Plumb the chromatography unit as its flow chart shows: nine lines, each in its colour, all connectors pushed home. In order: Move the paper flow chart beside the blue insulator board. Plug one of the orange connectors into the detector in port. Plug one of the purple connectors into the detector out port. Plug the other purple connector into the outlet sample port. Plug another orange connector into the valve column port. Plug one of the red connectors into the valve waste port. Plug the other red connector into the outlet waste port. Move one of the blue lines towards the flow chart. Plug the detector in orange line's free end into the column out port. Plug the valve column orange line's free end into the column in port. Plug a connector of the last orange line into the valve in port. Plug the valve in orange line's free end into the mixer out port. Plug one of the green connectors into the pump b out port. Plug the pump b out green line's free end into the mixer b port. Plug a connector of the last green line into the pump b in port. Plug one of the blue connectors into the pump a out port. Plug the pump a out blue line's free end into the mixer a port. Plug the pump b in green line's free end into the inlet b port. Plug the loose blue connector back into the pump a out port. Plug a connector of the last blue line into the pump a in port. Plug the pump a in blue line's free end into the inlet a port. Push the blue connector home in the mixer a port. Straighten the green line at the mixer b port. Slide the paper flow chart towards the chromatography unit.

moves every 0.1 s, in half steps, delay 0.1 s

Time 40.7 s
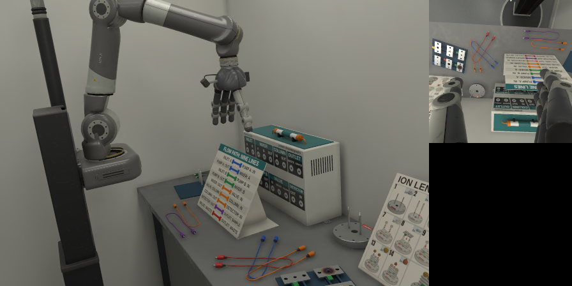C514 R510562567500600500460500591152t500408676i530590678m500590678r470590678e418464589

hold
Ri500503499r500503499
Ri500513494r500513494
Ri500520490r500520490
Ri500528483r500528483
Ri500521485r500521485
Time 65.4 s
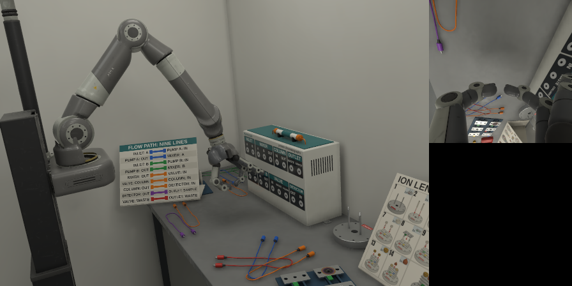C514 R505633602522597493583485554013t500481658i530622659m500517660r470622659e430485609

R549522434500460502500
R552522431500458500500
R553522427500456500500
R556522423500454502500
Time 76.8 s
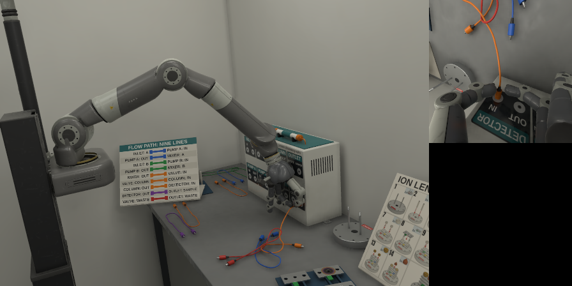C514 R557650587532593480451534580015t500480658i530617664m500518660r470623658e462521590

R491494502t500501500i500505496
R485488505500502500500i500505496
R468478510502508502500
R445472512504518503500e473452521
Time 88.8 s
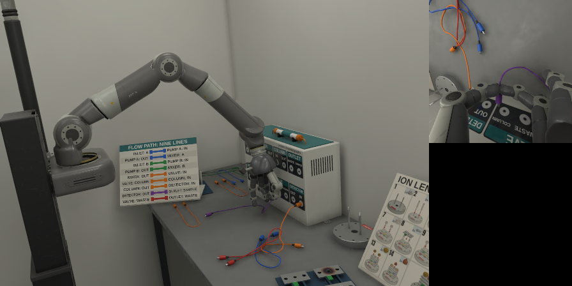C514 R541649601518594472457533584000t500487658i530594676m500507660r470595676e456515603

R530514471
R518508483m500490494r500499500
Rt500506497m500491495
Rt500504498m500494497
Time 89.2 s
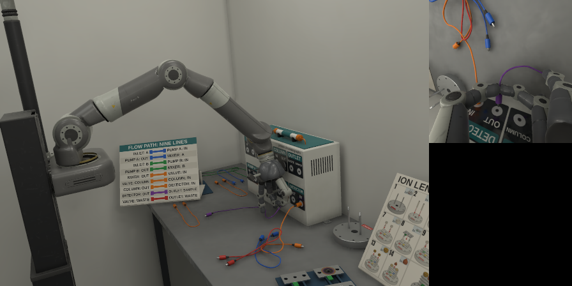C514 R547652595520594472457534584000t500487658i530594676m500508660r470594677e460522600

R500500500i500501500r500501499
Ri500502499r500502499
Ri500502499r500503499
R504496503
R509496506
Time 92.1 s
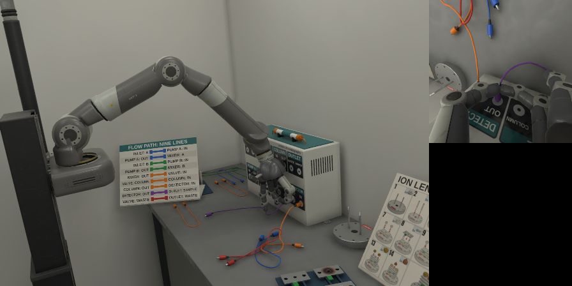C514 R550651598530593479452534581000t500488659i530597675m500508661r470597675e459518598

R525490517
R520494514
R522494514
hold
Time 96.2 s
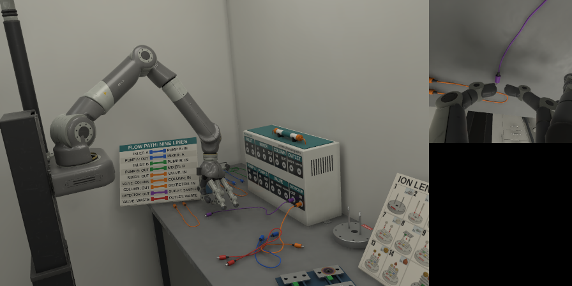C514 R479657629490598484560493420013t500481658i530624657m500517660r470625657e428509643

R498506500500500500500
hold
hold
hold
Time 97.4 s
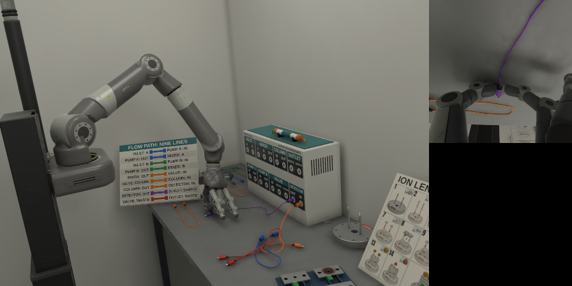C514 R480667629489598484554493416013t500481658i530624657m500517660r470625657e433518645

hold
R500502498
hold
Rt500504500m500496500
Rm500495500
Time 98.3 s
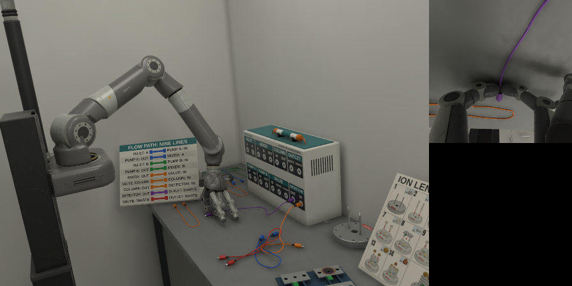C514 R480669630489598485554493416003t500485657i530624657m500512660r470625657e433519645

R500502500t500499500m500499499
Rt500502499i500498502m500495497r500497502
Rt500503499i500495505r500494505
Ri500493506r500494505
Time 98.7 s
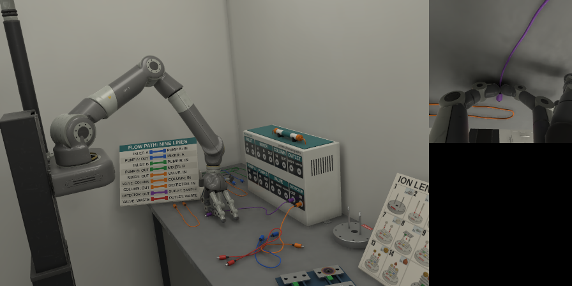C514 R480669629489598485554493416000t500486657i530624657m500510660r470624657e433519645

Ri500493505m500495498r500495504
Ri500497502r500495504
Ri500496503r500495504
R500500500i500496503r500495504
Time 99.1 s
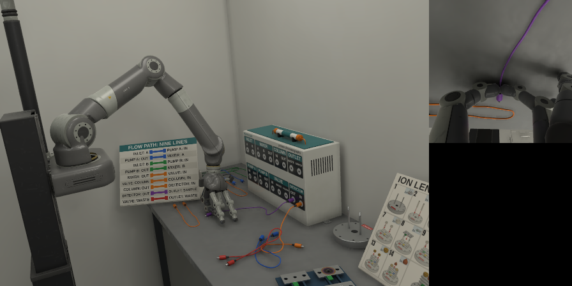C514 R480669630489598485554493416000t500487657i530616663m500509660r470617663e433519645

R500492498
R502480498500498500500
R509460494502486500500
R519442485504470501500i500498501m500495497r500499501
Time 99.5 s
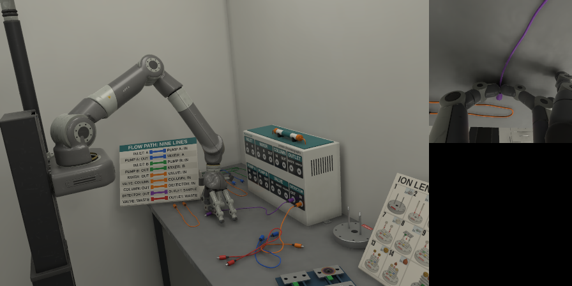C514 R480667629489598485554493416000t500487658i530613666m500509660r470612667e433517644

R536436474507448503500i500496503r500497502
R550440465509428508500e520454441
R559450460508418510500e529466436
R559460460508416510500e533476435
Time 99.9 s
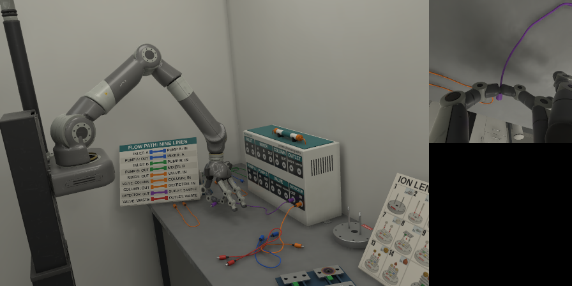C514 R488654624492599486582498443000t500487658i530610668m500509660r470610668e434507634

R557468460506418511500i500501499r500501499e535486435
R557472458504418511500i500502498e534494439
R557474456502416511500r500502499e531498443
R558472454502416513500m500495497e528500448
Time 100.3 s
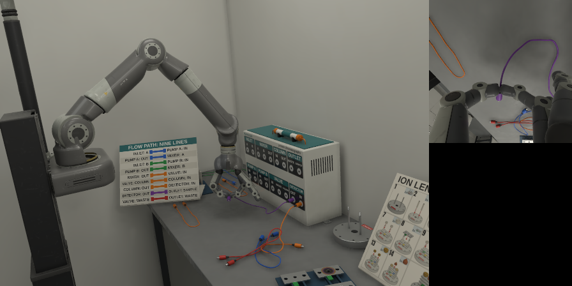C514 R501646615493599486600508504000t500487658i530610668m500508660r470610668e441503620

R558464454500416512500t500503498i500499501m500494497r500499501
R559456456496416511500t500504498i500497502r500497501
R558448462494416511500i500496503m500493496r500497502
R557444468492416509500t500505498i500495503m500492496r500496502
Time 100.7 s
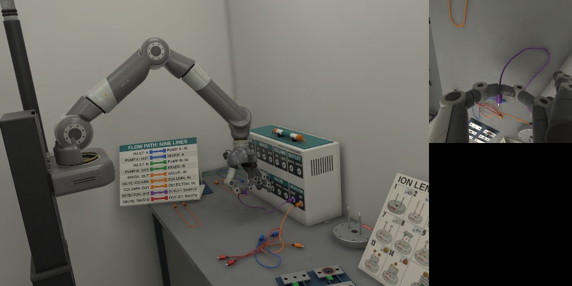C514 R514638605494598481575516564000t500487658i530610668m500508660r470610668e446502609

R559446471490418508500t500505497i500495503m500491495r500494503
R561448471491418506500t500506497i500494503m500490495r500494503
R565452470489416504500i500494503m500489494r500494503
R570456465487418504500t500507496i500494503r500494503
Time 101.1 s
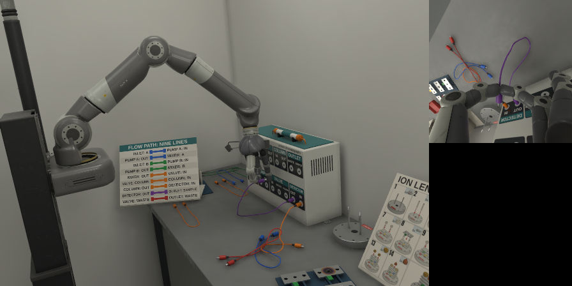C514 R527626598502597474521525595000t500487658i530604672m500508660r470604671e447500603

R575468461487426502500i500495503m500488493r500494503
R575482458490438500500
R562498461494458499500i500496502r500497502
R548506471498478498500
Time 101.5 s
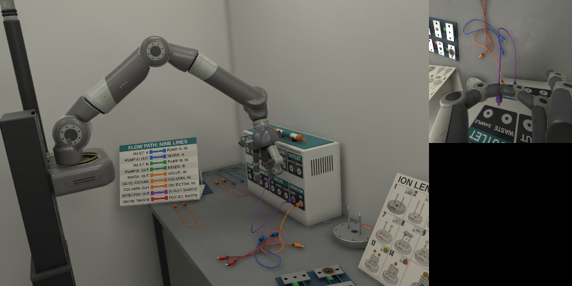C514 R543619589516594471467533588000t500487658i530598675m500508660r470597675e450501596

R530508481498490498500
R516508489m500490494r500498501
R507504495t500504498i500499500m500493496
R502502498m500495497
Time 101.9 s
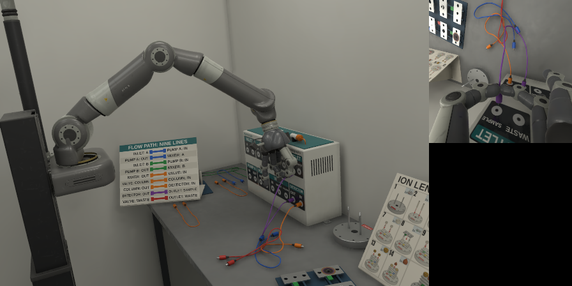C514 R551621584520594472457534584000t500487658i530595676m500508660r470596676e453505593

Ri500501499r500501499
Ri500503499r500502499
R500498502
R506496503
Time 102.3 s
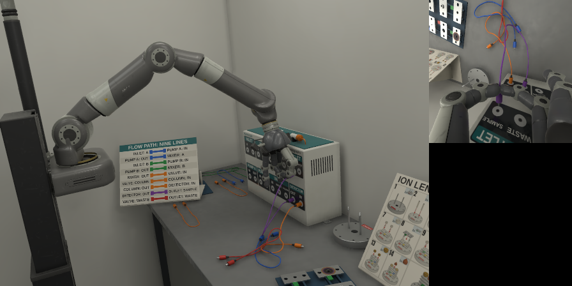C514 R552621584520594471458534584000t500487658i530596675m500508660r470596676e453506593

R509496506
R511498506
R511502504
R512502502
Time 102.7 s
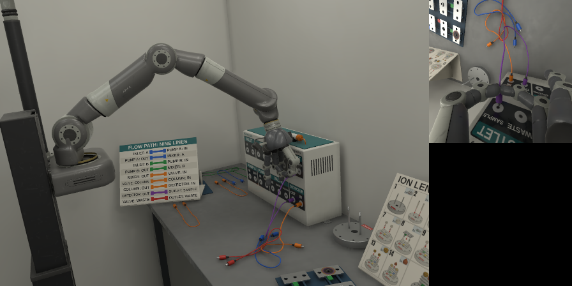C514 R554620585520594471458534584000t500487658i530597675m500508660r470597675e454507593

R510504502
R507504503
R504502503502498500500
R502496502503496496500
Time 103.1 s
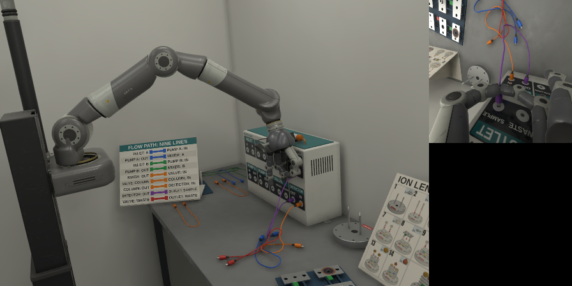C514 R555621586520594472457534584000t500487658i530597675m500508660r470597675e456509593

R502492502503494493500m500494497
R499492504506492489500i500499500m500493496
R497490506506492489500t500505497i500498501m500491495r500499500
R499488506506492489500t500506496m500490494
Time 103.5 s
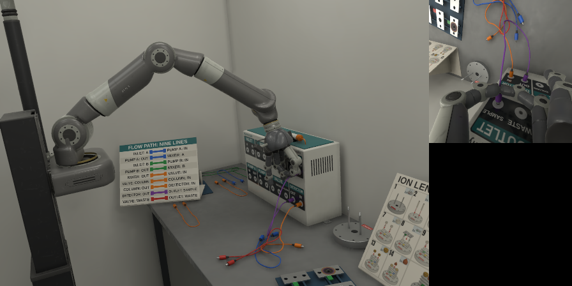C514 R555620586527593476456534583000t500487658i530596675m500508660r470597675e454506591

R499490506503494493500t500507496m500489494r500499501
R499494506503496496500t500508495m500488493r500499501
R501496504i500499500
hold
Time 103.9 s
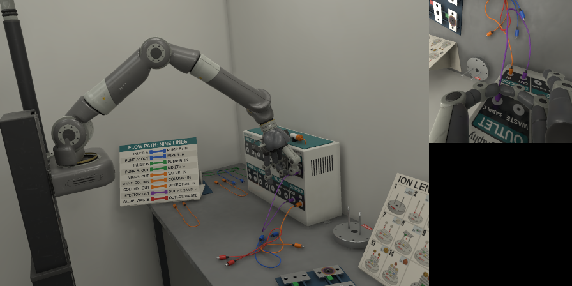C514 R555619587531593479454534582000t500487659i530595676m500508660r470595676e451502590

R501496504500500498500
hold
hold
hold
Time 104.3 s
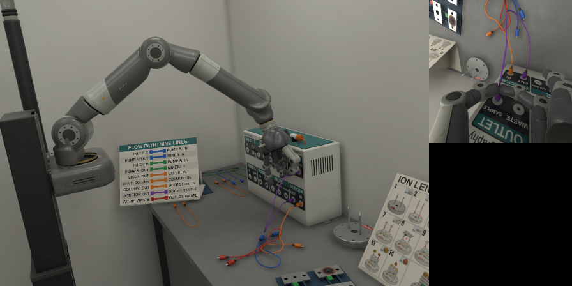C514 R555619587532593479454534582000t500487659i530594676m500508660r470595676e451501590

hold
R505496505500498500500t500514491i500504498m500480487r500503498
R507496505t500520485m500471477r500504498
R511496508500496500500t500523484i500502499m500468474r500502499
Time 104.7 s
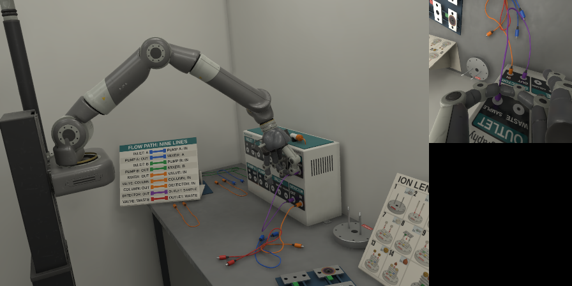C514 R555619587531593479454534582000t500487659i530596675m500508660r470596676e451502589

R513496509500494500500t500523483i500499501m500468473r500499500
R517494509m500467473r500497501
R518494512i500498501
R516496511500498500500
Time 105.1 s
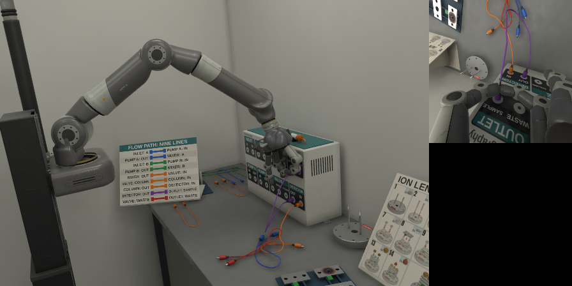C514 R556619587531593480452533581000t500488659i530596675m500508661r470596676e452503589

R518496512
R520496512
hold
R520494514
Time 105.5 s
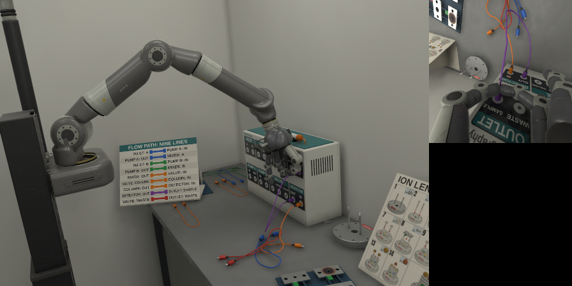C514 R557619587530593480452533581000t500488659i530595676m500508661r470595676e453504589

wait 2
R511498508
R502500502m500467473
R500500502t500516487i500507497m500475481r500507497
Rt500503495i500520489m500493493r500516491
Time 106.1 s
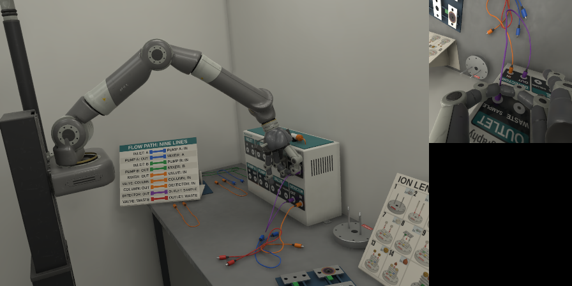C514 R556619587531593480451533581000t500488659i530595676m500508661r470596676e452503589

Rt500494499m500507499r500524485
Rt500493499i500518488m500510499r500517489
Rt500493499i500513489m500511501r500512491
Rt500494500i500509492m500506501r500508494
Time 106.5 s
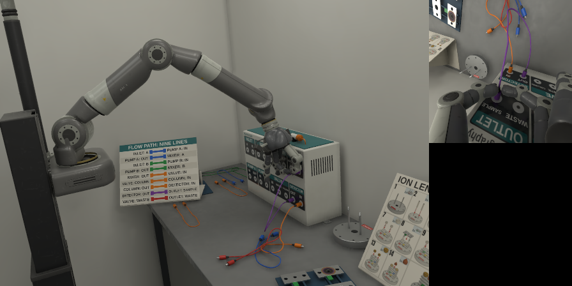C514 R556619588531593480451533581008t500483658i530618663m500514659r470618662e452503589

Rt500496500i500504496m500501501
Rt500499500i500503497
R494494501t500501500i500503497
R484488507500498500500t500502500
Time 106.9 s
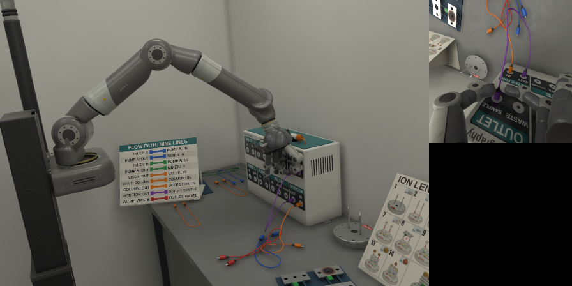C514 R556619588531593480451533581015t500479657i530619662m500517660r470625657e452503589

R468480518500494500500i500503497
R450478529502490500500i500503497
R425486542506482503500i500503497
R406498555507472505500i500504497
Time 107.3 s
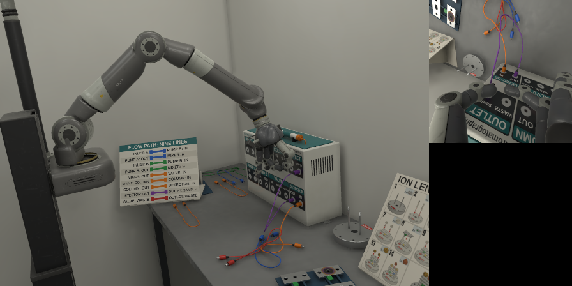C514 R548615593532593483446533578013t500480657i530617664m500517660r470625657e447496589

R397512560507466507500
R396524561508464510500
R399534560508462510500i500505496
R401540558508462510500i500505496
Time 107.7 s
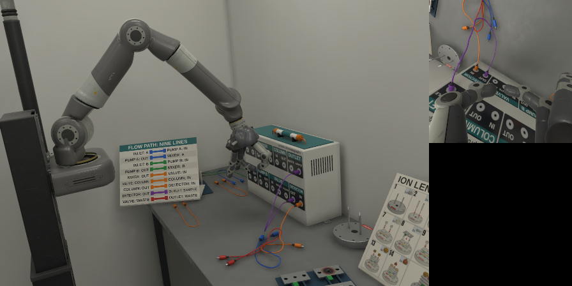C514 R525619606530595497426525563013t500480657i530620661m500517660r470625657e437486586

R401544560506462511500i500504496
R401544558506464511500
R402546556506464511500i500503497
R402548554506466511500
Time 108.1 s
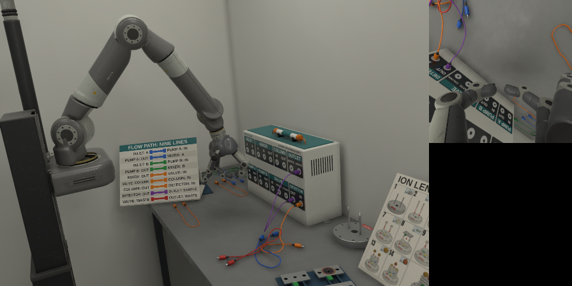C514 R503628620522597508410517540013t500480657i530621660m500517660r470625657e434483584

R400546554504466511500
R400542556504464511500
R398538556504464511500
R396536553502464513500
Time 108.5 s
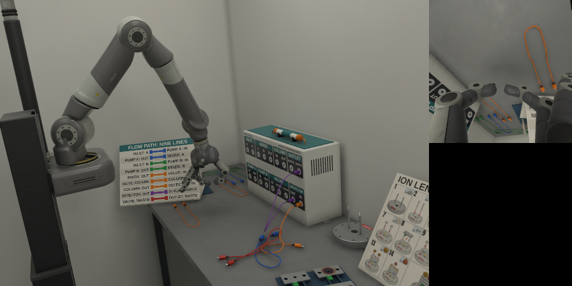C514 R480638632512598515401509514013t500480657i530622659m500517660r470625657e436485585

R395532557500464512500
R397532560500462512500
R397534558500462512500e516524542
R400538554500464512500
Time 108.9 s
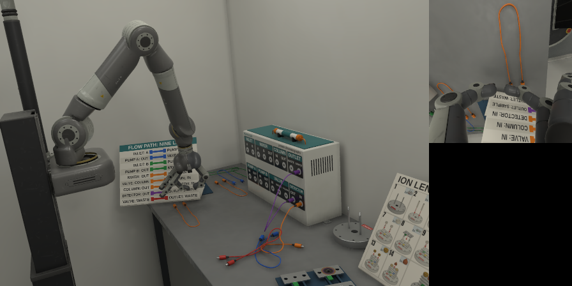C514 R457645645498599517401501485013t500480657i530622659m500517660r470625657e439488591

R415542549498468510500
R433544540498474508500
R459538525499484506500
R480530510499494504500
